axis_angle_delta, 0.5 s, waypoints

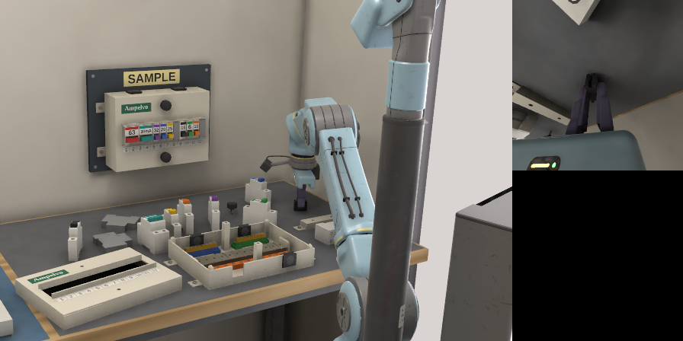R 558 -423 27, 0 0 -100, 73 -68 0, 12. Base. Camera -511 980 621, 63 -72 -28, -75 -66 4

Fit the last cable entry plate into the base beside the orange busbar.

position: -1.3 3.3 6.2; rotation: -0.01 -0.01 1.00 3.7; gripper: 0.7
base: 0.0 0.0 0.0
